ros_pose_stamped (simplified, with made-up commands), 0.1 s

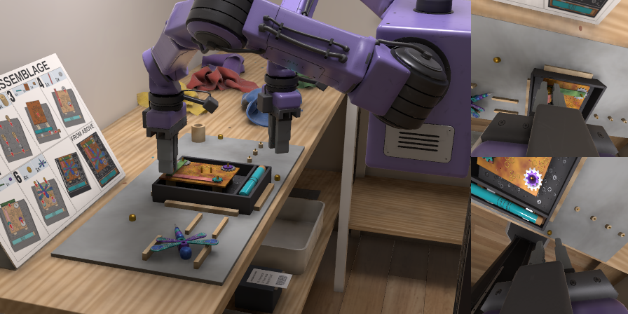R 336 -69 89, 1 0 -100, 62 -78 0, 24. L 527 79 73, 0 0 -100, 2 -100 0, 12. Base. Camera 11 1278 597, 28 -89 -36, -95 -30 1
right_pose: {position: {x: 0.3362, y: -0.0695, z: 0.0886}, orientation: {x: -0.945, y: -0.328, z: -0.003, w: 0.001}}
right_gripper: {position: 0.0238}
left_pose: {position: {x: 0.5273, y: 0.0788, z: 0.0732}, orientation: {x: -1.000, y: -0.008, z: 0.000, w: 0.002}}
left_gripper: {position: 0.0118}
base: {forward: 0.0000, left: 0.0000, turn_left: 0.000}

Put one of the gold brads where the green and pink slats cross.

right_pose: {position: {x: 0.3367, y: -0.0692, z: 0.0883}, orientation: {x: -0.945, y: -0.328, z: -0.003, w: 0.001}}
left_pose: {position: {x: 0.5271, y: 0.0789, z: 0.0702}, orientation: {x: -1.000, y: -0.008, z: 0.000, w: 0.002}}
left_gripper: {position: 0.0000}
